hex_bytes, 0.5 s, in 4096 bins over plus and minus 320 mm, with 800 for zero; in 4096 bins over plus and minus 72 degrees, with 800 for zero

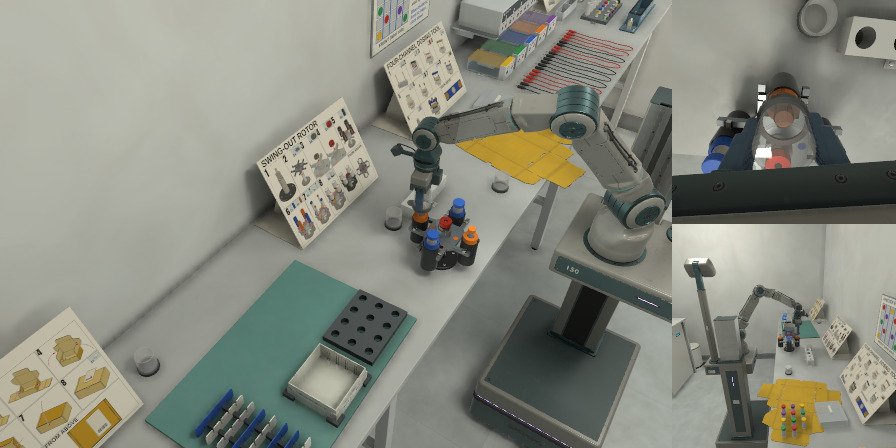R 233 1098 1248, 2 100 -1, 42 0 91, 48. Base. Camera 2083, -1 69 72, 100 1 0

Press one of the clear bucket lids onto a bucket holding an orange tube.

80B8018B48107C1800A05800800800
